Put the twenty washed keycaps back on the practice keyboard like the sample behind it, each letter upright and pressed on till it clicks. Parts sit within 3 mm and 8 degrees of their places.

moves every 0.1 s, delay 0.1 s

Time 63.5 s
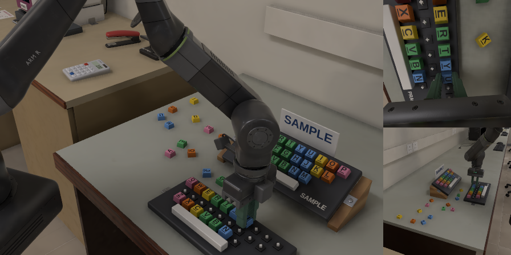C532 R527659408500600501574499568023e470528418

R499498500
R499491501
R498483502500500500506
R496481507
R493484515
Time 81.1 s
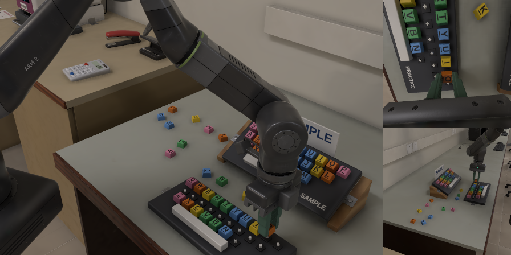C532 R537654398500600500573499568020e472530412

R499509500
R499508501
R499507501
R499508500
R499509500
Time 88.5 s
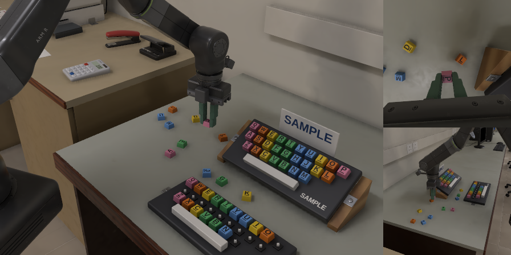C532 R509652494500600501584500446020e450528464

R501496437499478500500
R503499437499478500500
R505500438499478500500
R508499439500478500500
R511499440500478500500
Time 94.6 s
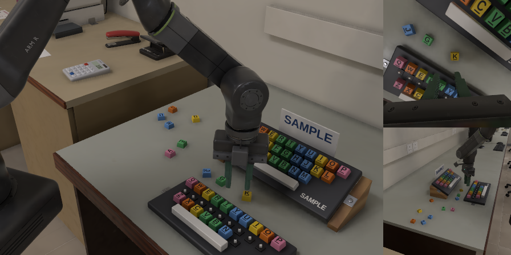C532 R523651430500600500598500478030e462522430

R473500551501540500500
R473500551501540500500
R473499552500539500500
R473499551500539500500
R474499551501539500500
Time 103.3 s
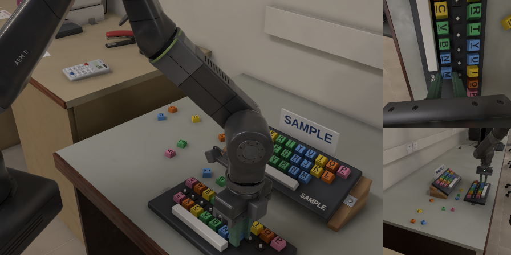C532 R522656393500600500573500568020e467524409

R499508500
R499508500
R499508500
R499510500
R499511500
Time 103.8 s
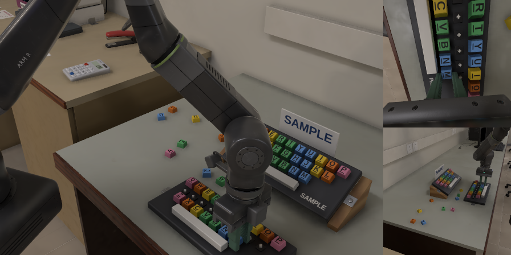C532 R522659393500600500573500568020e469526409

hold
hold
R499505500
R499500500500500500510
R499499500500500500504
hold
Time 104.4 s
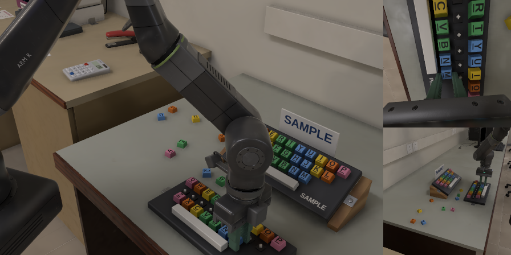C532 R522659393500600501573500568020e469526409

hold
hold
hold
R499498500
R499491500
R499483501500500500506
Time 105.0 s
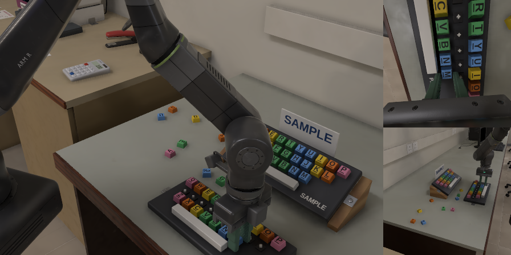C532 R522659393500600501573500568024e469526409

R496481507
R492484515
R487490528500499500500
R483495539
R478498548500498500500
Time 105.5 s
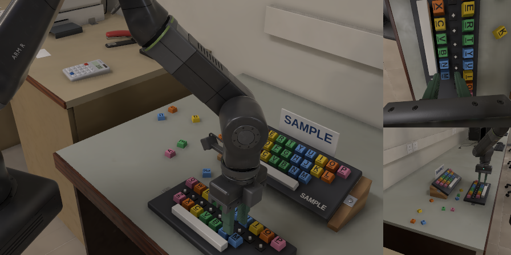C532 R519651399500600501573500568030e463520413

R475499553500498500500
R474500556500498500500
R474500557500498500500
R474499556500498500500
R474499556
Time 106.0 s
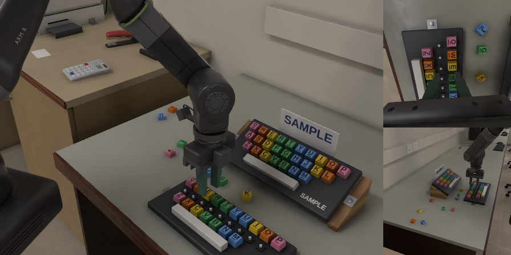C532 R506651427500600500571500571030e455515429

R474499556501498500500
R474500556
R474501555500498500500
R475504554500498500500
R478510548
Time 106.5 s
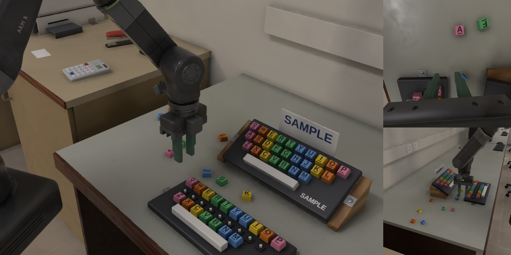C532 R492651457501600500568500573030e445513446

R481515540501499501500
R487514528
R492510517501499500500
R496505507
hold
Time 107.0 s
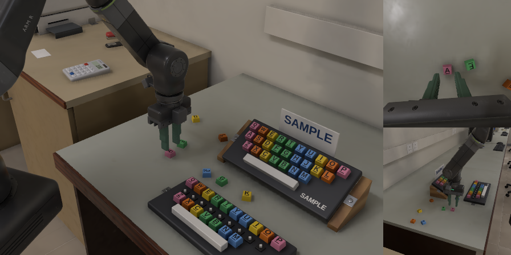C532 R484657476500600500567500574030e442518459

R499499499
hold
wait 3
R499499498
hold
hold
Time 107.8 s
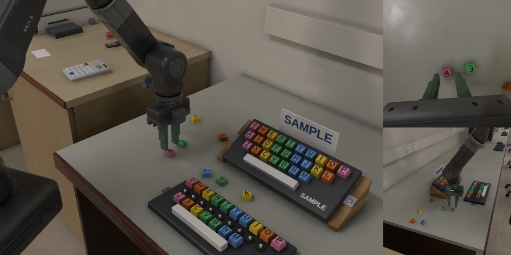C532 R484658477500600500567500575030e442518459

hold
R499507500
R500514500
R500514500
R499510500
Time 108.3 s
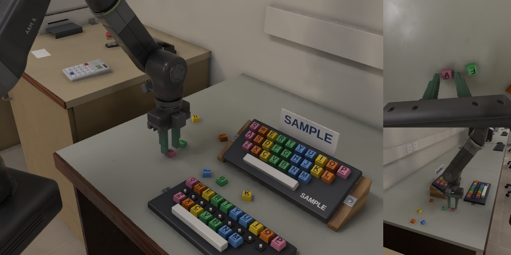C532 R484662477500600500567500575030e443520461

R499506500
R499503500
R499501499
hold
R499499499500500500470
hold
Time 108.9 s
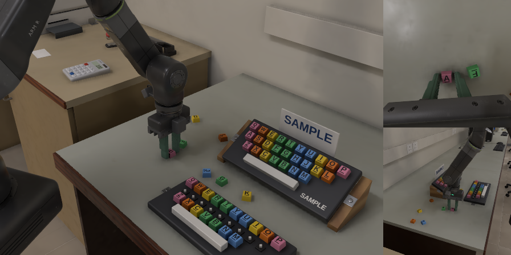C532 R484664477500600500567500575030e445523462

hold
hold
hold
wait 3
R499493500
R499486499500501500500
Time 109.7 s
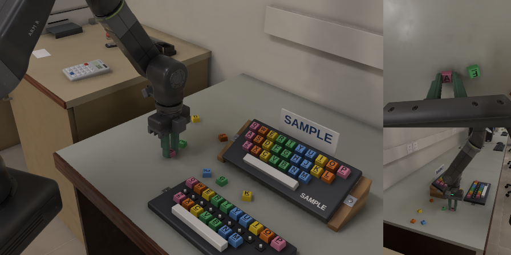C532 R484664477500600500567500575020e445523462

R500479495500505500500
R501475490500510500500
R503475483500518500500
R504478477500525500500
R506485471500531500500
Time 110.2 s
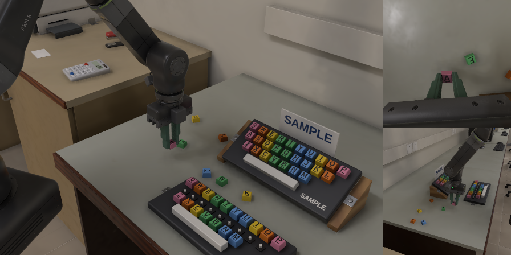C532 R485654473500600500577500564020e441515456

R507492467499535500500
R507497465499537500500
R507499465500538500500
R507499466500538500500
R507499466500537500500
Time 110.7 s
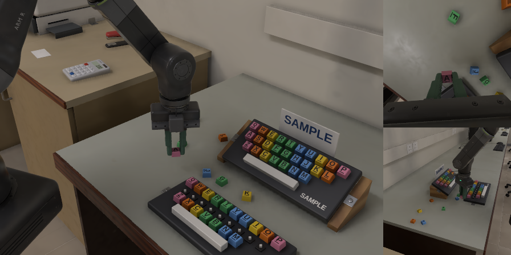C532 R489650456500600500600500504020e443512445

R507499466499537500500
R507500466499537500500
R506504470500532499500
R505508476500526499500
R503509483499519500500
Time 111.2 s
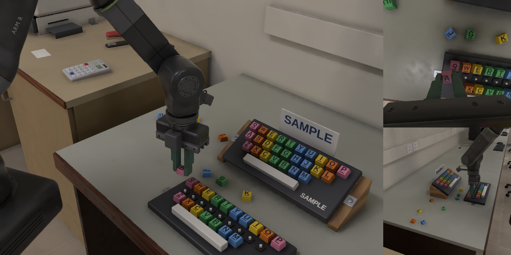C532 R493651438500600501581500441020e448511435

R502508490500512500500
R500505496
R499501498500501500500
hold
hold
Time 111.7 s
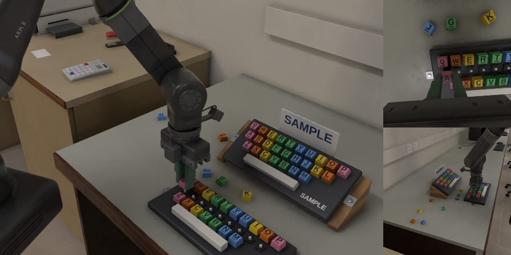C532 R495654433500600500568500427020e451513434

R499504500
R499508500
R499509500
R499507500
R499508500
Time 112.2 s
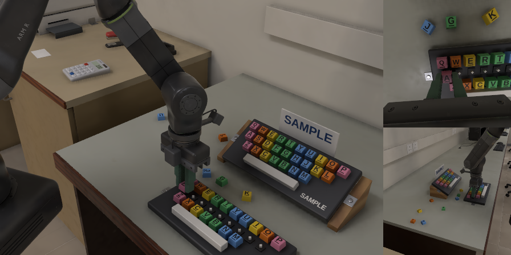C532 R495657433500600500568500427020e453515434

R499509500
R500510500
R500511500
hold
hold
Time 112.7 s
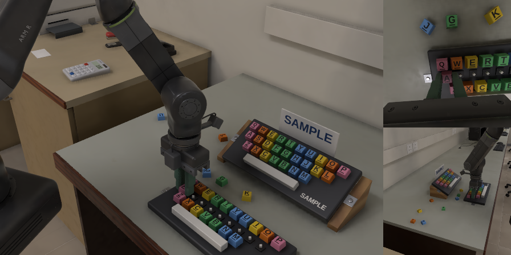C532 R494659433500600500568500427020e455517435

R499505500
R499500500500500500510
R499499500500500500504
hold
hold
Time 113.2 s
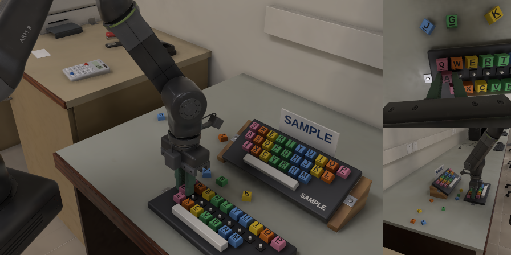C532 R494659433500600500568500427020e455517435

hold
hold
R499497499
R500491499
R500484501500500500506
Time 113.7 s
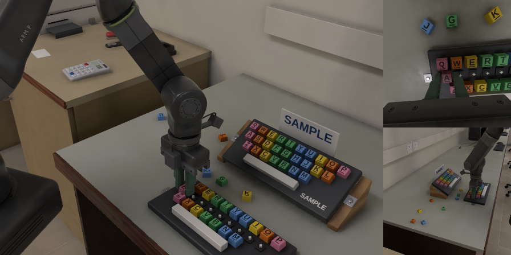C532 R495658433500600500568500427024e455516435

R499482508500498500500
R500484516500495500500
R501490528500490500500
R503495540500486500500
R503498551500483500500
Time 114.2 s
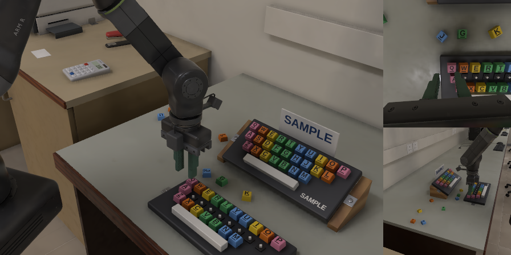C532 R495651442500600500575500434030e449512437

R504499557500481500500
R504500559500480500500
R504500559500479500500
R504499559501479500500
R504499559501480499500
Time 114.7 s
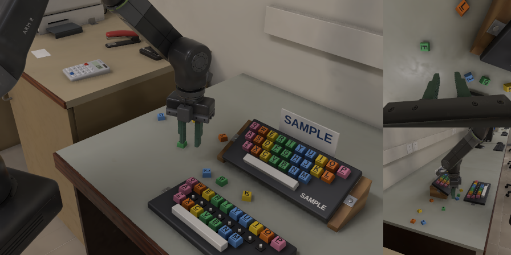C532 R497651473500600499594500466030e446517452

R503499559501480499500
R503499559501480500500
R504501559500480500500
R504504557500480500500
R503510551501482500500
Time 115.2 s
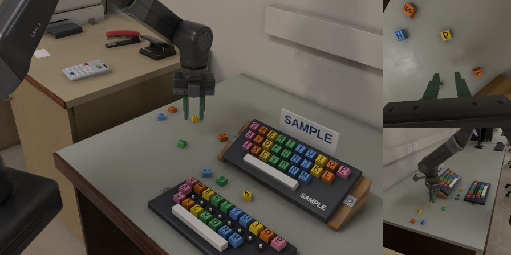C532 R500651505500600499600500503030e444526468

R502514542501486500500
R502514529501490500500
R501510517501494500500
R500505507501497499500
hold
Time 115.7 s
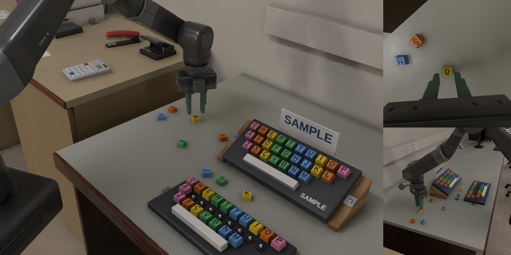C532 R501658522500600500597500523030e445538479

R499499499500500500500
hold
hold
R499507499
R499513499
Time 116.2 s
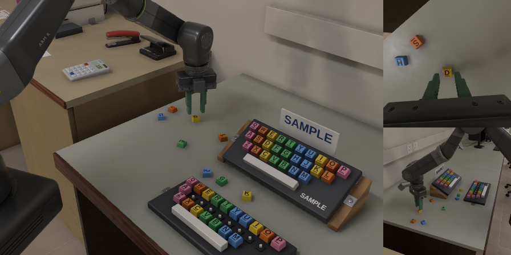C532 R501658522500600500597500523030e445538479

R499514499
R500510500
R500506500
R499503499
hold
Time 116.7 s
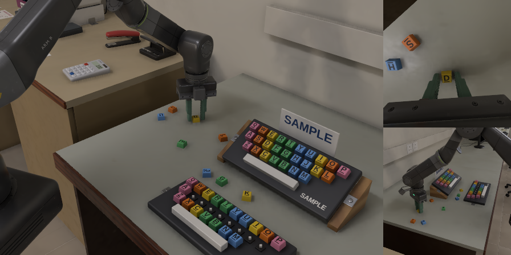C532 R501664522500600500597500523030e447542481

hold
R499499500500501500470
hold
hold
hold
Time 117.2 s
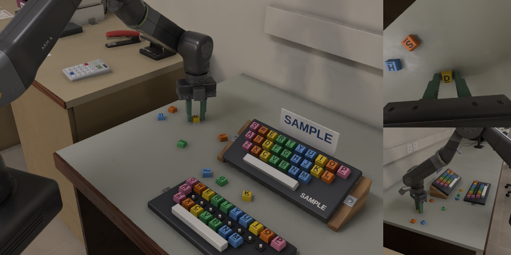C532 R501664522500600500597500522030e447542481

hold
hold
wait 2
R499493499
R499486498
R499478492500502499500
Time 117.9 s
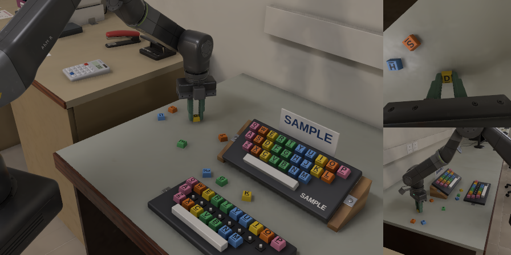C532 R501663522500600500597500522020e447542481

R500475484500505500500
R500474472500508500500
R500478461500512500500
R500484451500515500500
R500492444500517500500
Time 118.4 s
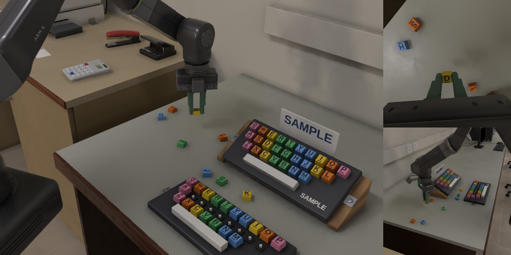C532 R501651508500600501600500508020e445530472

R500497441499517500500
R501498441499518500500
R501499442500518500500
R500499442500517500500
R500499442499517500500
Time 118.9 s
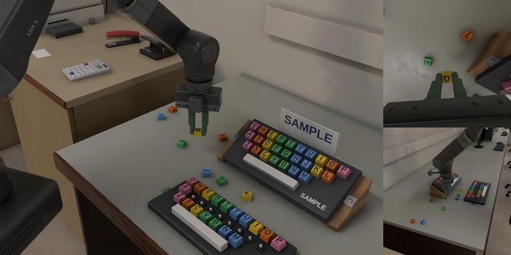C532 R503650474500600501596500472020e448519453

R500499442499518500500
R500500441500518500500
R500499441500518500500
R500499442499517500500
R500500444499517500500
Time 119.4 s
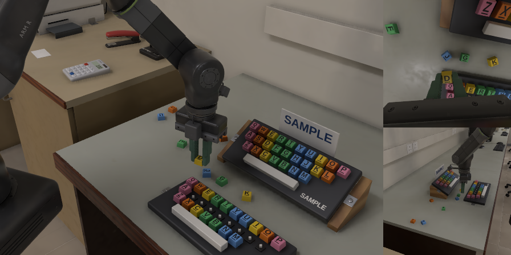C532 R503650446500600501584501445020e451515440

R500504450500515500500
R500507458500513500500
R500509471499509500500
R500508483499505499500
R499505492
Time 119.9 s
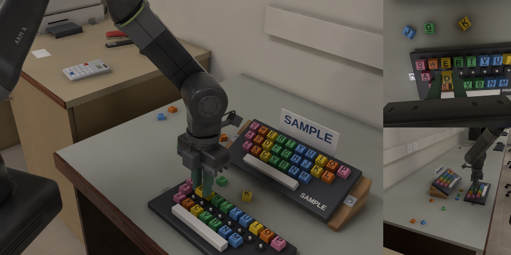C532 R504653424500600500569500427020e456515428

R499501497500501500500
R499500500
hold
hold
hold
R499503500
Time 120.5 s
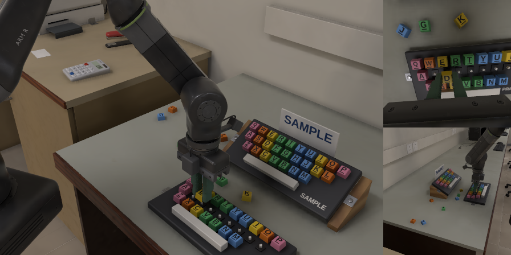C532 R504654423500600500568500426020e457516427

R499507500
R499509500
R499508500
R499508500
R499508500
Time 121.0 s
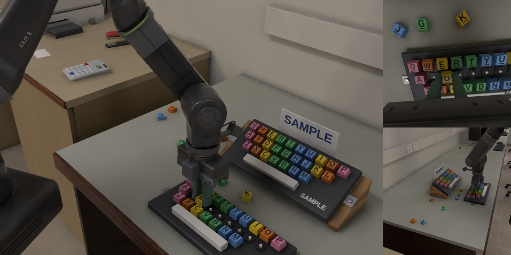C532 R504658423500600500568500426020e459518428

R500508500
R500512500
hold
hold
R499505500
R499500500500500500510
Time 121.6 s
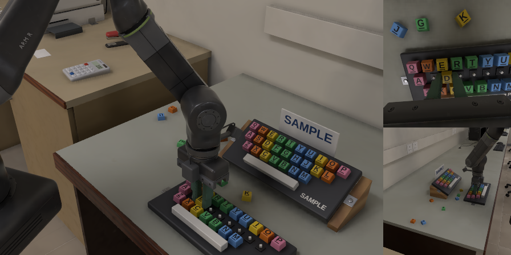C532 R504659423500600500568500426020e460519428

R499499500500500500504
hold
hold
R499497500
R499490500
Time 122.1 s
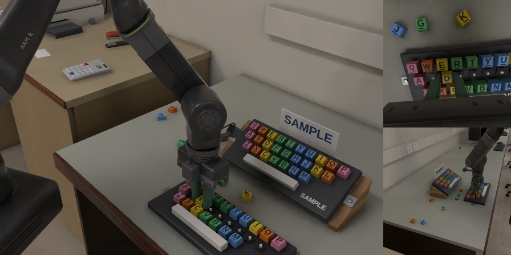C532 R504659423500600500568500426024e460519428

R500483501500499500506
R503481507
R508483515
R514491528500501500500
R519500539
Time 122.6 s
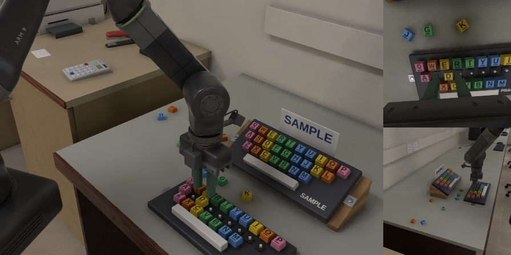C532 R506652426500600500568500427030e455515428

R521510542
R519516539
R514515529
R508510518
R503505508
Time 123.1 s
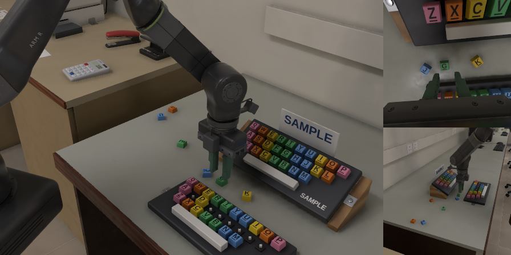C532 R516656445500600500568500426030e461523440

hold
hold
hold
R499506499
R499513498
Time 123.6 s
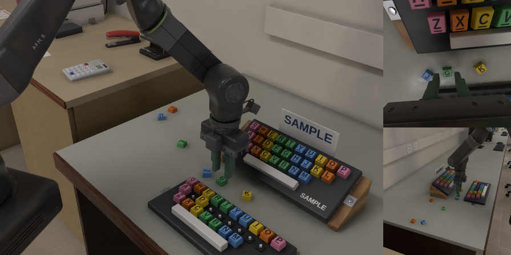C532 R517658448500600500568500426030e461525441

R499514499
R499510499
R499506500
R499503499
R499501500
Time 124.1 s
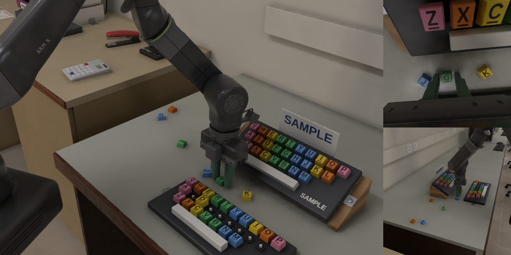C532 R517664447500600500568500426030e464529442

hold
R499499500500500500470
hold
hold
hold
hold
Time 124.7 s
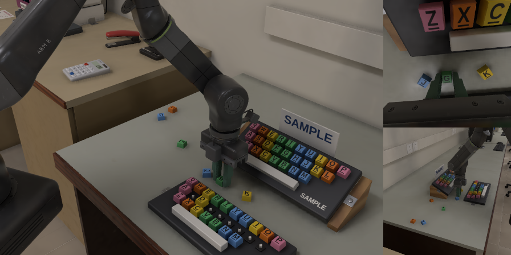C532 R517664447500600500568500426021e465529442

hold
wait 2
R499493499
R499486498
R498479489
R496475477
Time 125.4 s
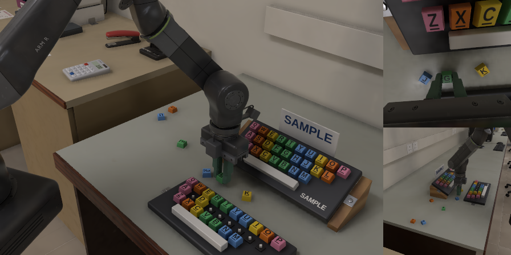C532 R517661447500600500568500426020e463527442

R495475460
R494480446
R494490440
R493499444
R495505459
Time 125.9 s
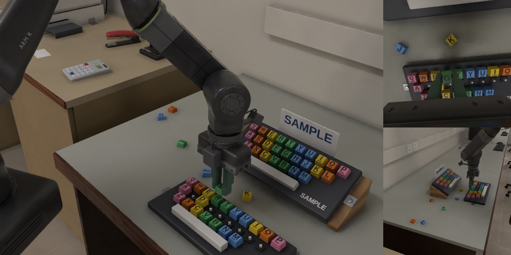C532 R515652422500600501568501426020e460519427

R497507475
R498505489
hold
R499500500
hold
hold
